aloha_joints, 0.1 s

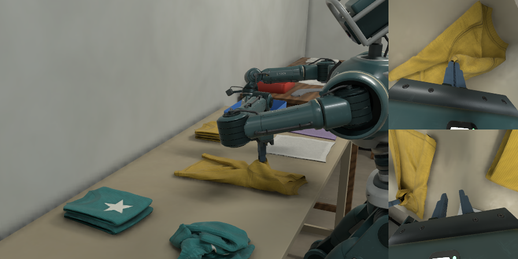R joints 78 53 -83 87 -77 76 3, 505 -239 101, -1 39 -92, 45 -82 -35, 29. L joints 76 26 -88 115 78 -82 -54, 353 10 85, 0 -17 -99, -60 79 -13, 2. Torso joints 356. Base. Camera -110 1513 676, 41 -86 -30, -90 -43 0
[1.332, 0.448, -1.529, 2.014, 1.356, -1.436, -0.944, 0.02, 1.355, 0.933, -1.441, 1.519, -1.349, 1.322, 0.055, 0.26, 0.356, 0.000, 0.000, 0.000]

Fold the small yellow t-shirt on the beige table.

[1.316, 0.384, -1.557, 1.965, 1.322, -1.425, -0.967, 0.02, 1.349, 0.914, -1.440, 1.470, -1.329, 1.320, 0.140, 0.26, 0.356, 0.000, 0.000, 0.000]
